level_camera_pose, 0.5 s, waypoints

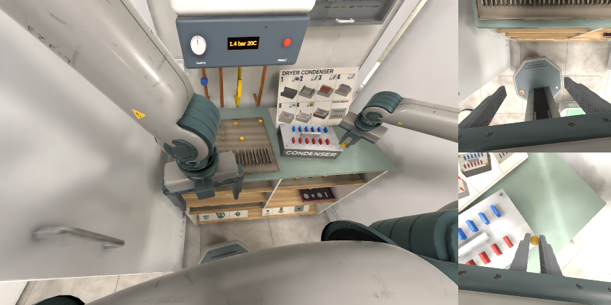R 518 522 447, 27 93 26, 69 0 -72, 19. L -51 401 146, 0 100 0, 97 0 22, 128. Camera 633, 0 80 60, 100 0 0
R629631362527593526569500428019 L487600287500600500597500522128

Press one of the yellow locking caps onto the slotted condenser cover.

R629633362528592526569500428000
